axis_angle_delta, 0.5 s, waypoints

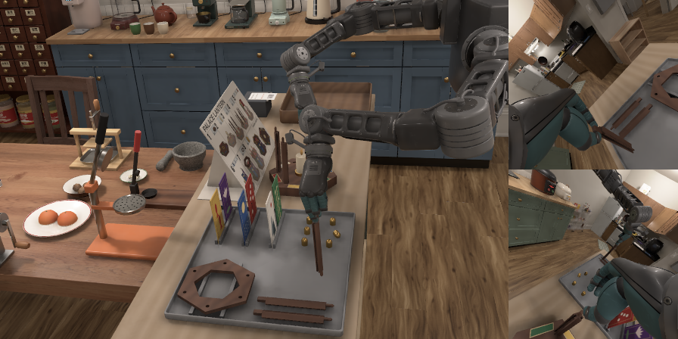R 490 -24 245, -4 7 -100, -20 98 8, 28, tips 15 26 124, 24 68 125, 6 68 125, -10 40 66. L 465 454 237, -16 5 -99, -24 -97 -1, 1, tips 15 -34 124, 16 -56 125, 7 -44 68, -10 -41 60. Base. Camera 435 1578 988, 13 -87 -48, -99 -11 -7

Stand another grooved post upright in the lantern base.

right position: -3.7 1.5 5.0; rotation: 0.50 0.37 -0.78 40.0; gripper: 2.8; thumb: 0.0 0.0 0.0; index: 0.0 0.0 0.0; middle: 0.0 0.0 0.0; ring: 0.0 0.0 -0.1
left position: -0.9 -6.0 0.8; rotation: 0.05 -0.41 -0.91 46.2; gripper: 0.0; thumb: 0.1 -1.2 -0.4; index: 0.2 1.2 -0.4; middle: 0.0 -0.2 -0.5; ring: 0.0 -0.2 -0.4
base: 0.0 0.0 0.0
